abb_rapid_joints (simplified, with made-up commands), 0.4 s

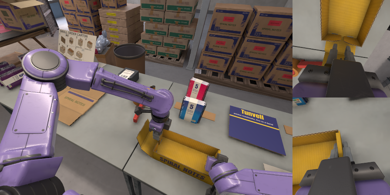R joints 112 30 44 127 -119 -76 135, 481 -124 35, 64 -5 -77, 1 -100 8, 15. L joints 122 36 51 112 -50 -76 -5, 454 140 100, 0 1 -100, -100 -1 0, 24. Torso joints 695. Base. Head 26 43. Camera 125 37 637, 66 32 -68, 44 -90 0
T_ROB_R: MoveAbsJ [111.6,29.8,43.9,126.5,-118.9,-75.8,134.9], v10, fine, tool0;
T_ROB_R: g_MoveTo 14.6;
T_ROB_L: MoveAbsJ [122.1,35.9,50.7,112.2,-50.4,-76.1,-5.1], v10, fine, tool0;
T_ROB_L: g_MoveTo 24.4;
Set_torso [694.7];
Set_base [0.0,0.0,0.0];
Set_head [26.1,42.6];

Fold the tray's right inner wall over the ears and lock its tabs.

T_ROB_R: MoveAbsJ [111.7,29.3,43.9,126.2,-117.8,-76.7,135.0], v10, fine, tool0;
T_ROB_R: g_MoveTo 7.3;
